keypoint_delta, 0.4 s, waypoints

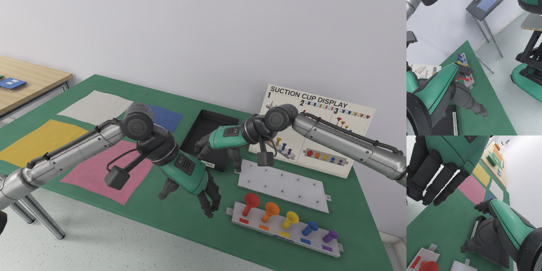R 89 416 356, 2 100 9, -96 0 28, 96, tips 15 -12 123, 21 104 125, 4 106 125, -12 107 121, -28 104 103. L 9 414 227, 0 100 0, -96 0 27, 96, tips 15 12 123, 21 -106 124, 4 -106 125, -13 -107 122, -28 -104 102. Base. Camera 619, 8 67 74, 99 -11 0

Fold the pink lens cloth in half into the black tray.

R519499490500500498501501499t500499500i501501500m500500500r500500500l500501500 L500501501 B511517500
